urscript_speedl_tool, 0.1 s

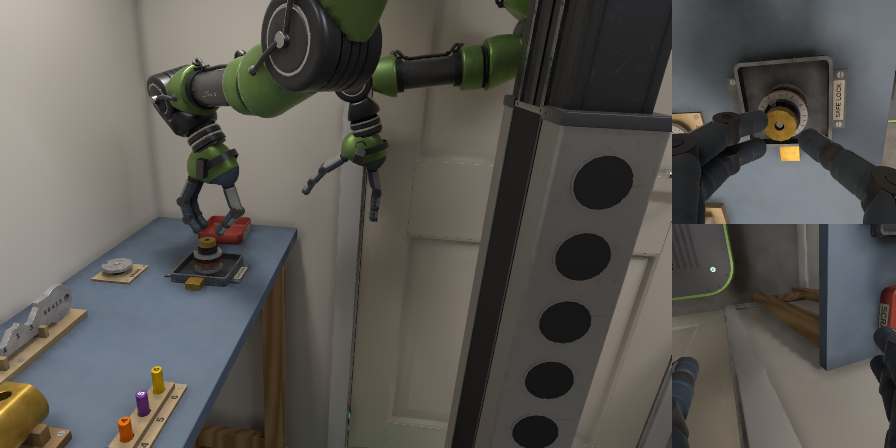R 23 273 850, -34 94 3, -93 -35 9, 126, tips 0 -75 146, 12 74 147, -12 74 147. L -214 294 730, -11 99 3, 95 11 -28, 23, tips 0 19 143, 12 -20 145, -12 -20 145. Base. Camera 385, 2 36 93, 100 -4 0

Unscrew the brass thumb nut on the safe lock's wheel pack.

speedl(in_tool([0.000, 0.000, 0.000, 0.00, 0.00, 0.00]), a=5) # right
rq_move(0) # right
set_thumb([0.000, 0.000, 0.000]) # right
set_index([0.000, 0.000, 0.000]) # right
set_middle([0.000, 0.000, 0.000]) # right
speedl(in_tool([-0.004, -0.005, 0.049, -0.23, -0.01, 0.16]), a=5) # left
rq_move(185) # left
set_thumb([0.000, 0.000, 0.000]) # left
set_index([0.000, 0.000, 0.000]) # left
set_middle([0.000, 0.000, 0.000]) # left
set_base([0.000, 0.000, 0.00])
